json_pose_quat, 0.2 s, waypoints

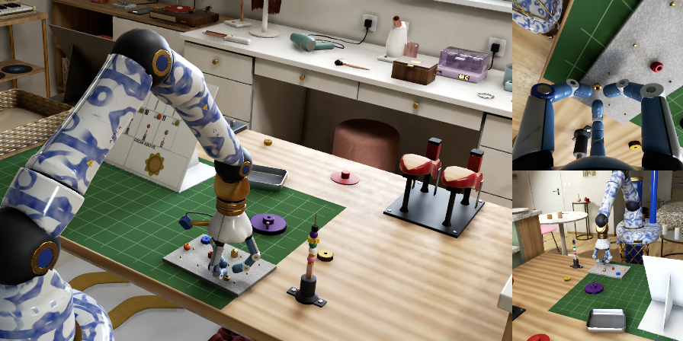R 509 -158 30, 1 0 -100, 99 -16 1, 19, tips 0 -18 132, 15 9 133, -15 9 132. Camera -620 -546 815, 87 26 -42, 32 -95 7
{"arm": {"position": [0.509, -0.158, 0.030], "rotation": [0.003, 0.763, 0.647, 0.003], "gripper": 0.019, "thumb": [0.000, -0.018, 0.132], "index": [0.015, 0.009, 0.133], "middle": [-0.015, 0.009, 0.132]}}

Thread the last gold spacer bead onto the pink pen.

{"arm": {"position": [0.509, -0.158, 0.010], "gripper": 0.018, "thumb": [0.000, -0.016, 0.132], "index": [0.015, 0.008, 0.132], "middle": [-0.015, 0.008, 0.132]}}
